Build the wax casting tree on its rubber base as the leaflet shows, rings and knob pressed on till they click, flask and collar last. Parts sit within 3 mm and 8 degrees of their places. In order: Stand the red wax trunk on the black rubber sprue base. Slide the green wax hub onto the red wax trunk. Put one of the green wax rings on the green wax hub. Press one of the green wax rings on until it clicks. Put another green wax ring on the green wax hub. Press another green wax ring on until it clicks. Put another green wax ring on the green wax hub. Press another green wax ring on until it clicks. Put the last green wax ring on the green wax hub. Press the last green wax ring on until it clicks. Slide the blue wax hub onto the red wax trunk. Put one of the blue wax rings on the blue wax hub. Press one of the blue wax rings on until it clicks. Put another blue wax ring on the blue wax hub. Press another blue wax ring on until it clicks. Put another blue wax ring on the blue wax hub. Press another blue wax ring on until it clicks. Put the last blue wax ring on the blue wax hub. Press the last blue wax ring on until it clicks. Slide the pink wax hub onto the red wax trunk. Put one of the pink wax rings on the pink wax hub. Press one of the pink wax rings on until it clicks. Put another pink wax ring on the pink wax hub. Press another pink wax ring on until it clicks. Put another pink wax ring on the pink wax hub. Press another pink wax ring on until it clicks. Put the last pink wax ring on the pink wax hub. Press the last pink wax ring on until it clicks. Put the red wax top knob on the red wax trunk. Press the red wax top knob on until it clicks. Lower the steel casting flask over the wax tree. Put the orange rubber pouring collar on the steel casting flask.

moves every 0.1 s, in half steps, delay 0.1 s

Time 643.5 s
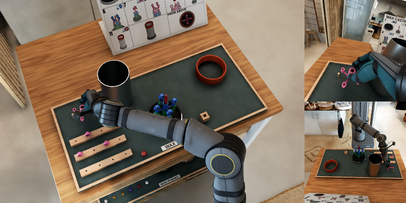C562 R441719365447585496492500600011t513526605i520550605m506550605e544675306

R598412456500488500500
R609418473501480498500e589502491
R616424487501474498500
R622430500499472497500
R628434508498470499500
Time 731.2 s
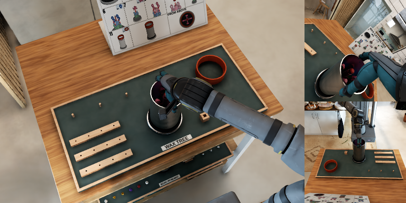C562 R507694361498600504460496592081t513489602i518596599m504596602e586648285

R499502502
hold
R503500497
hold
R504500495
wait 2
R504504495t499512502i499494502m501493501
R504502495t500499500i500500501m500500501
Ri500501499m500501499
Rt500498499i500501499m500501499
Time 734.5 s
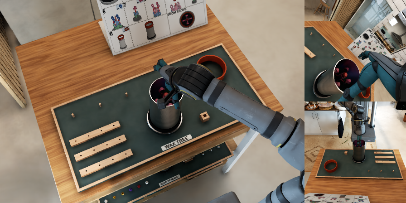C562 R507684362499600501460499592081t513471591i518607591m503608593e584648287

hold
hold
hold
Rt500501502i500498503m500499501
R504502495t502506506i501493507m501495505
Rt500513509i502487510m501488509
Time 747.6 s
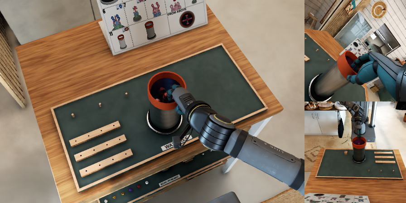C562 R512685351487594531463466586022t513522605i520557605m506557605e598654267

R501414496t500491500i500508500m500508500
R501410496t500486500i500513500m500514500e476480534
R501424496t500483500i500516500m500517500
R501444496t500482500i500518500m500518500
R501470496t500482499i500518500m500518500
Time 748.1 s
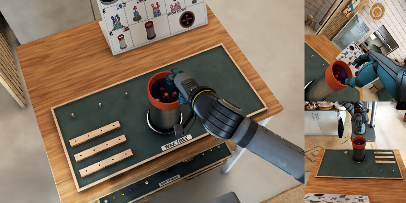C562 R512667351486594531463466586048t513510605i520570605m506570605e597653270

Rt500485498i500514499m500514500
hold
Rt500496499
hold
hold
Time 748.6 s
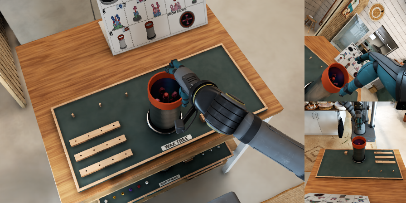C562 R512663351487594531463466586081t513490603i521589604m506589605e596653271

hold
hold
hold
hold
hold
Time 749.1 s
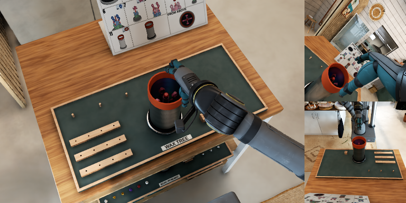C562 R512663351487594531463466586081t513489603i521589604m506590605e596653271

hold
hold
hold
hold
hold
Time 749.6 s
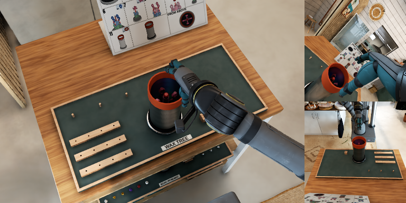C562 R512663351487594531463466586081t513489603i521589604m506590605e596653271

done
